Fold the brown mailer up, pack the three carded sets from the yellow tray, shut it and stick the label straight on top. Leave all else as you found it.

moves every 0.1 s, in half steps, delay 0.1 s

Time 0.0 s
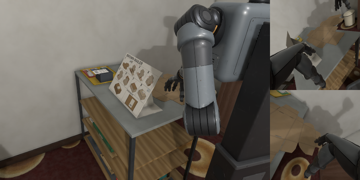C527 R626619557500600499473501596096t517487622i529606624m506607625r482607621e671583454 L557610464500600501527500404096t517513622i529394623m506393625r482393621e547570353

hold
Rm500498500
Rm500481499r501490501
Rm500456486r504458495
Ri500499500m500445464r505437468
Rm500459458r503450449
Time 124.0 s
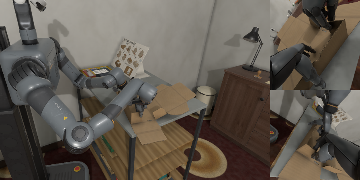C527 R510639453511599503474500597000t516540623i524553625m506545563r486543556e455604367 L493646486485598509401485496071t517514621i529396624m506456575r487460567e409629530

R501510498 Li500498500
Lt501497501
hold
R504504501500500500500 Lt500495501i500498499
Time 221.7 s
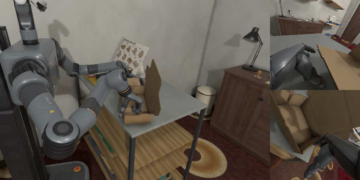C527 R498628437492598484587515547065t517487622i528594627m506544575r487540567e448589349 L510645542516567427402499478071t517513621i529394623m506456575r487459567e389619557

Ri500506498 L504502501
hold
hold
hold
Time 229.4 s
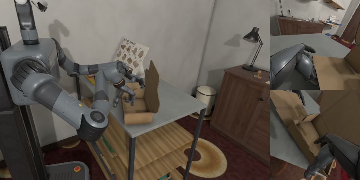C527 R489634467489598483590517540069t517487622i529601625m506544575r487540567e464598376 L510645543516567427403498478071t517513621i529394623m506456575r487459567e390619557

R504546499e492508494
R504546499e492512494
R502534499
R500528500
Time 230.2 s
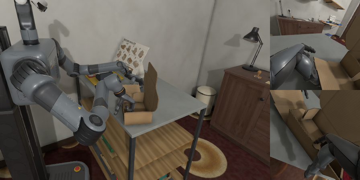C527 R490647468490598484590516540069t517487622i529601625m506544575r487540567e461602375 L510645543516567427402499478071t517513621i529394623m506456575r487459567e390619557

Ri501507497 Lt501499500
Ri501507497
Ri501507497
Ri501508497
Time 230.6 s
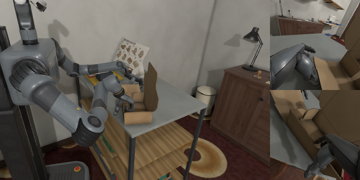C527 R489647467491598485590514541069t517487622i529602625m506544575r487540567e461602374 L510645542516567427402499478070t517512621i529394623m506456575r487459567e390619557

Ri501509496 Lt501499500
Ri501509496
Ri501509496 Lt501498500
Lt501497501
Ri501509496 Lt501497501
Ri501510496
hold
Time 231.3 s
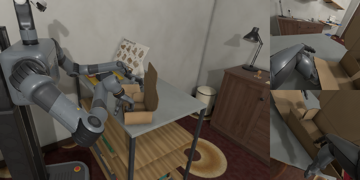C527 R489647467491598485590514541070t517487622i529604624m506544575r487540567e461602374 L510645542516567427402499478066t517508622i529394623m506456575r487459567e390619557

hold
Lt501500500
Ri500503498
Ri500502499
Ri500501499
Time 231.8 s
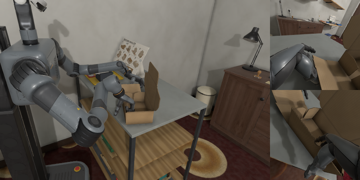C527 R489648467491598485590514541073t517487622i529609622m506544575r487540567e461602374 L510645543516567427402499478065t518507623i529394623m506456575r487459567e390619557

Ri500501499
Ri500500499
hold
Ri500500499
Ri500500499
Ri500499500
hold
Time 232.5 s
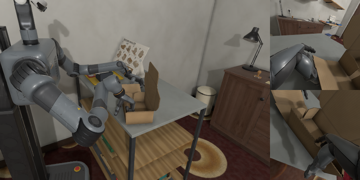C527 R490648468491598485590514540072t517487622i529606623m506544575r487540567e461602374 L510645543516566427402499478065t518507622i529394623m506456575r487459567e390619557

Ri500499500
Ri500499500
R497514497
hold
Ri500500499
hold
Ri500500499
hold
Ri500501499
Ri500501499
Ri500501499
Ri500501499
Ri500501499
Ri500501499 L503496497500500506500
Ri500501499 L508480493497500518500
Ri500501499 L513472486495502524500
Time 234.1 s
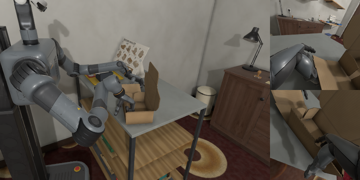C527 R490648468491598485590514540072t517487622i529607623m506544575r487540567e461602374 L510644542513566426403495478065t518507622i529394623m506456575r487459567e392618558

L514476475490502524500
Ri500502499 L512482461486500523500
L510490447481500522500
L510496441480502518500
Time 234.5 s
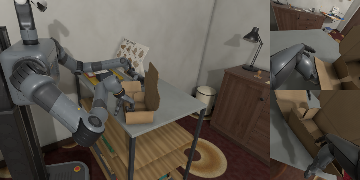C527 R490648468491598485590514540072t517487622i529607623m506544575r487540567e461602374 L512638535501561421405476481065t518507622i529394623m506456575r487459567e399615558

L509500437479506514500
L506502436478510511500
L507504438479510508500
L505504444482508509500
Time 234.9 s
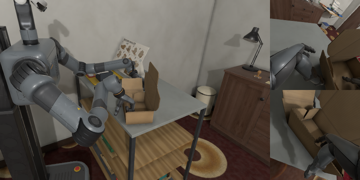C527 R490648468491598485590514540072t517487622i529607623m506544575r487540567e461602374 L513638521490547412407464491066t518508622i529394623m506456575r487459567e405617553

L500504456482504509500
L494496471478500511500
L488490481475494515500
Ri500502498 L485488485472492519500
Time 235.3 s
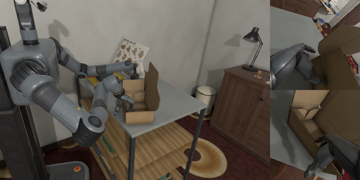C527 R490648468491598485590514541072t517487622i529607623m506544575r487540567e461602374 L512636512485531406410456500065t518507622i529394623m506456575r487459567e406619551

L483486486470492517500
L486488487473492516500
L491492490482492511500
L495496491492490507500
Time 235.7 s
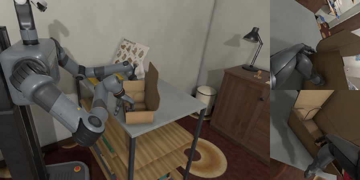C527 R490648468491598485590514540072t517487622i529607623m506544575r487540567e461602374 L508633509488510401416445505066t518507622i529394623m506456575r487459567e402622549

L499496488498482507500
L498496486502476508500i500503501
Ri500503498 L498496486504476505500
L498498486507478502500t501499500
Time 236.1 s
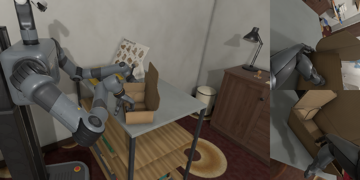C527 R490648468491598485590514540072t517487622i529607623m506544575r487540567e461602374 L508632508502508400419441494067t517508622i529393623m506456575r487459567e395625549

L497502482512478497500i500504501e463508500
L496506480516478491500e460510497
L497508482516482489500i499505502e466514491
L498510486515486487500e474514489
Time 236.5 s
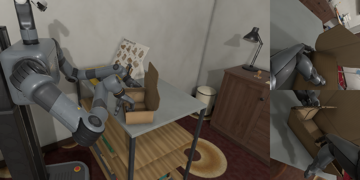C527 R490648468491598485590514540072t517487622i529607623m506544575r487540567e461602374 L508632505518516403420445476067t519508622i529393622m506456575r487459567e388627548

Ri500503498 L501512487515488487500i499506502
Ri500503498 L499516488516490485500t498499501i499508502
Ri500504498 L497522488520494484500i499508502
L498524492519498488500i499508502
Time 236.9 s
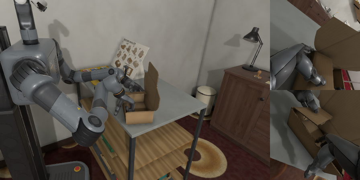C527 R490648468491598485590514540072t517487622i529607623m506544575r487540567e461602374 L508635504528524407417457464066t519508622i529395623m506456575r487459567e383629546

L498518494511500495500t497499500i499508502
Lt497500499i499509502
Li499510503
Lt497500499i499511503
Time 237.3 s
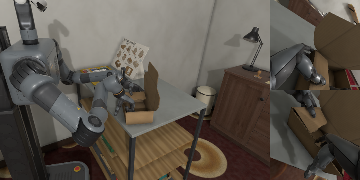C527 R489648468491598485590514540072t517487622i529607623m506544575r487540567e461602374 L508636504530528409415464461065t519508622i529397624m506457575r487459567e383630545

Lt497499500i499513503
Lt496498501
hold
L498510492
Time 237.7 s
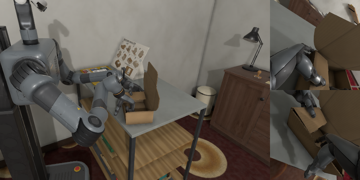C527 R489648468491598485590514541072t517487622i529607623m506544575r487540567e461602374 L508636504531529409416464460065t518509622i529399624m506456575r487459567e382630545

Lt497498500
hold
Ri500505497
Lt497499500
hold
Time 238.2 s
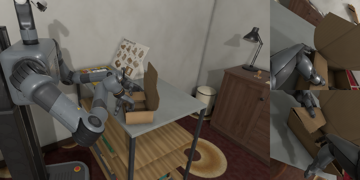C527 R489648468491598485590514540072t517487622i529607623m506544575r487540567e461602374 L508636504531529409416464460064t517509622i529399624m506456575r487459567e382630545

hold
hold
hold
hold
Lt498499500
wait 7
Ri500506497
hold
hold
hold
Lt499499500
hold
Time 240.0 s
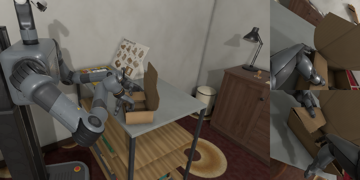C527 R489648468491598485590514540072t517487622i529607623m506544575r487540567e461602374 L508636504531529409416464460064t517509622i529399624m506456575r487459567e382630545

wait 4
Lt498499500
hold
hold
R501502498
R501490498
R502478499
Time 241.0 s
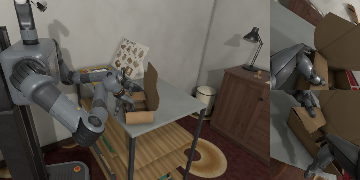C527 R489647467490598484590515540072t517487622i529608623m506544575r487540567e461602374 L508636504531529409416464460063t518509622i528402625m506456575r487459567e382630545

R502466501i500503498
R513438501i500498501
R523416500500498500500i500497501
R526428497504486499500e513464488
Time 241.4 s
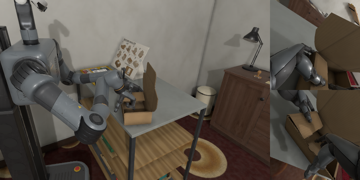C527 R491636467489598484590517540072t517487622i529607623m506544575r487540567e464597375 L508637504530528409416463461062t518509622i528406626m506456575r487459567e382630545

R525452493510472497500e501466468
R525462493512466497500e493476462
R524466497512464497500e491482469 Li500503501
R526476503512464497500e493484475
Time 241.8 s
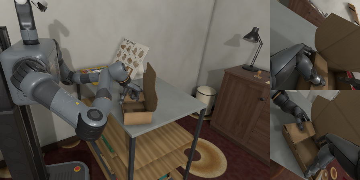C527 R497625466494599488580512559071t517487622i529606623m506544575r487540567e464591369 L508637503530528409416463461061t518509622i528406626m506456575r487459567e382630545

R526486509512466497500
R525498516513466496500
R525510520513466496500 Li500503500
R524518526512464497500 Li500502500
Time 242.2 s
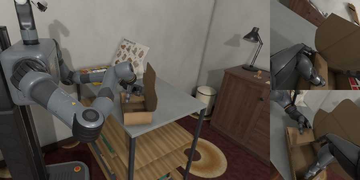C527 R503623469499600496561504579071t517487622i529606623m506544575r487540567e463590366 L508637504530528409416463461062t518509622i528406626m506456575r487459567e382630545

R523522529511466495500 Li500501500
R518526526509474495500
R514532519508480498500
R508540514
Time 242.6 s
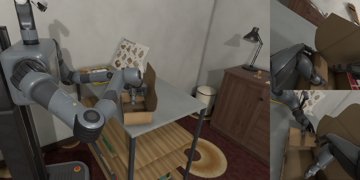C527 R507628475502600504541496591071t517487622i529606623m506544575r487540567e463593369 L508637503530528409416463461062t518509622i528405626m506456575r487459567e382630545

R503548510 Lt497498500i500501500
R499548511500500500500
R498546515 L501504502
R497544520 L501496502502500499500
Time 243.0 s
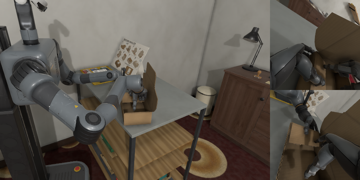C527 R508638478502600505538494592071t517487622i529606623m506544575r487540567e462597372 L508637503530529409416463461061t517508622i528405626m506456575r487459567e382630545

R497540526 L504490505502498499500t499499500
R494532531i500499501 L504484505
R493522533 L503480503499498498500t501504500i500495499
R494512535i500499500 L503488503t502505500i501490498
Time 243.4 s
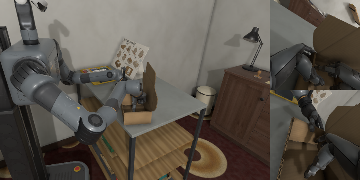C527 R507646484501600505539495592071t517487622i529606624m506544575r487540567e463601377 L509634504531529409416463460060t515507622i528406626m506456575r487459567e383630545

R493504533 L502496499500498500500i501490498
R494498529 Lt501502500
R493496525i501510497 L500500494
R493496525i501514495 Lm500500503
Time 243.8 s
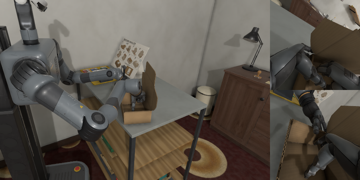C527 R506646490502600505539495592065t517487622i528593627m506544575r487540567e464602382 L509633505532529410417464458071t517513622i529395624m506456573r487459567e383630545

R491494526i502518494
R492496521i502522493 Lm500499504
Ri502525491
Ri503526490 Lm500499505
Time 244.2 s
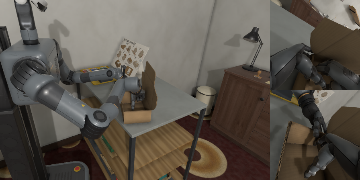C527 R506645492502600504539495592065t517487622i528594627m506544575r487540567e464602384 L509633506533529410417464458071t517513622i529395624m506456572r487459567e383630546

Ri502524490
Ri502521490 Lm500500505
L499506490
Ri502520490 L499522490
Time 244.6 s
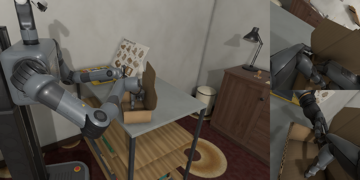C527 R505646492501600504539496592070t517487622i529603625m506544575r487540567e464602384 L509633506532529410417464458071t517513622i529395624m506456574r487459567e383630546

R498496509i502520490 L499536488m500500505
R498498509i502520490 L501536487
L501528487m500500505
R498496507i502521489 L501530487t498499500
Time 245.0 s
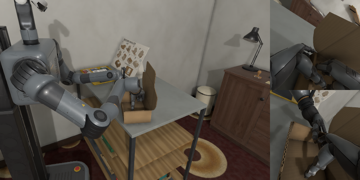C527 R505646492502600503539496592070t517487622i529604624m506544575r487540567e464602384 L509637506533529410417464458072t520514622i529395624m506456574r487459567e382630545

R498498507 L501534487m500500506
R499498504 L499538488t493496501
R501498504 L498542486t491493502
L500540485t490491503
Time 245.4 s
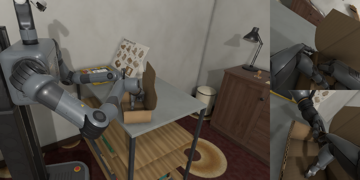C527 R505647491502600503539496592072t517487622i529608623m506544575r487540567e464603384 L509639506533529410417464458077t526519620i529395624m506457574r487459567e382630545

Ri502516491 Lt485490503
L500534485499502498500t483488503
Ri501515492 Lt482487503
Lt480487502
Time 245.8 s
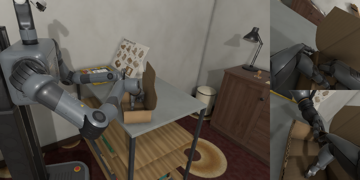C527 R505647491502600503539496592072t517487622i529608623m506544575r487540567e464603384 L509639506532530410417463458074t527516621i529395624m506457574r487459567e383630545

Ri501514493 Lt479488502
Lt478489501
Ri501513493 Lt480489502
R502494506i501512494 Lt480487502m500499505
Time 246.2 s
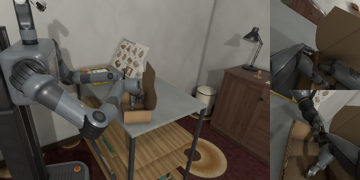C527 R505647491502600503539496592072t517487622i529608623m506544575r487540567e464603384 L509639506532530410418462458073t525515621i529395624m506457575r487459567e383630545

R496490493 L501516489
R493482475i501511495 L504496491
R491466461i501508496 L505484496t480488501
R490448453i500503498 L502480508m500500502
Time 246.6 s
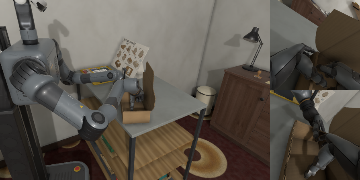C527 R504645488502600504539495592077t517487622i530617619m506544575r487540567e463601378 L509637505531531410418461458068t514510622i529395624m506456578r487459567e384630545

R491432446i499492504 L496474530m500500501
R490422445i499489506e497452445 L492470550t496498500m500500498
R492422436i499490505 L482472551503504495500t505504500m500500496
R495428426 L470478540508510493500t511508500
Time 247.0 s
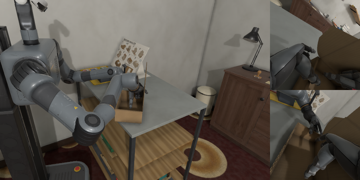C527 R502629476502600505539494592073t517487622i529610622m506544575r487540567e461592365 L508631513531530410416464459061t503503623i529395624m506456578r487459567e381627550

R496442416 L452482535514516492500t512508499
R500456406 L437482535519522488500t508506499
R501464402i500499500 L447486532523524487500
R502466399t500502501i500498501 L467488528525522486500
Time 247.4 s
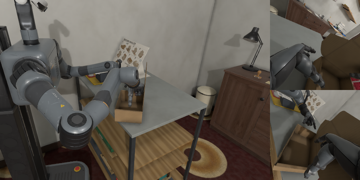C527 R501618457502600505538494592071t517487622i529606624m506544575r487540567e452582350 L497628521523539411409475466070t516512622i529395624m506456575r487459567e373620558

R507472400t500507502i499493501 L483492526527522486500
R513478401500502500500t500511501i499488501 L490494524527522486500
R516490410502514499500t500511501i499486501 L495492524525520485500
R515502423504528499500t500512500i499488500 L495490524525520485500
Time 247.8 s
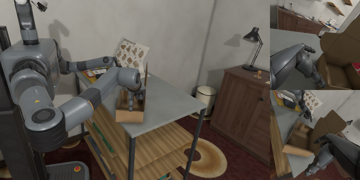C527 R503612436503600506540493591057t517496624i528595625m506544575r487540567e438569337 L493626527514554417403491478071t517513622i529395624m506456575r487459567e372616563

R515510431505534496500t500506500i500499500 L495488526527520486500
R520516432505536496500t500506500i500496500m500500499r500500499e445424483 L497488526527520486500
R523520435505536496500t500503500r500499500e457420496 L497488526527520484500
R524518439505534496500t500504500r500499500 L500488527527520484500
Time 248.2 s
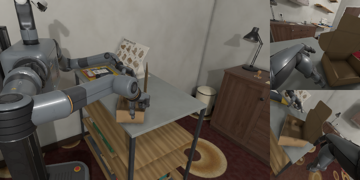C527 R507614420507599509562489577044t517505624i527588625m506544575r487540566e427553334 L491624533509569428400506493071t517513622i529395624m506456575r487459567e374612566

R516512460503522497500t500503500r500500501 L500486527527520486500
Rt500508500i499493500m500500498r500501498 L499486525525520486500
R501502498t500501500i500499500m500500501r500501500 L499486525525520485500
R499502498500500500500t500504500i500496500m500500501r500500499 L499486525527520484500
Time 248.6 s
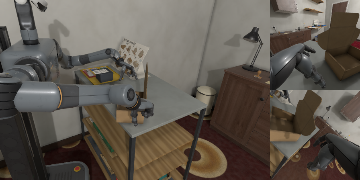C527 R510617414510599510572486568035t517511624i527582625m506544573r487540566e424547334 L491622539508581442402517511071t517513622i529395624m506456575r487459567e376608569

Rt500497500i500502500r500500501 L499484525527520484500
R498500501i500502500 L499482525527520486500
L501482525527520486500
Rt500499500 L501482525525520485500
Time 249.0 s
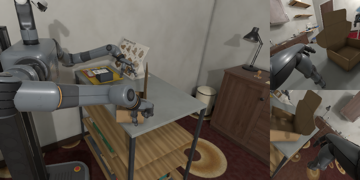C527 R510617413510599510572486568038t517509624i527583625m506544575r487540567e424547334 L491618545511590459408525530071t517513622i529395624m506456575r487459567e378604571

L501480525525518485500
L501480525527518486500
L500480523527520486500
L502480522527520484500
